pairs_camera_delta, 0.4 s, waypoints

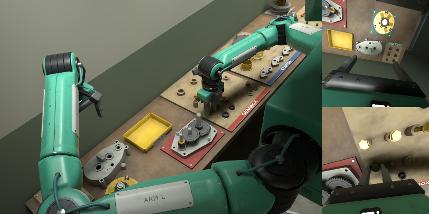R 202 12 1239, 10 74 67, 72 -52 47, 32. L -224 54 896, 10 73 68, -66 56 -50, 110. Base. Camera 880, -10 -73 -67

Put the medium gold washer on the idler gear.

R: position x=-1 y=-8 z=-8 rotation rx=-0.1 ry=-0.1 rz=+0.2 grip=-20 | L: position x=+0 y=+0 z=+0 | base forward=+0 left=+0 turn_left=+0.0
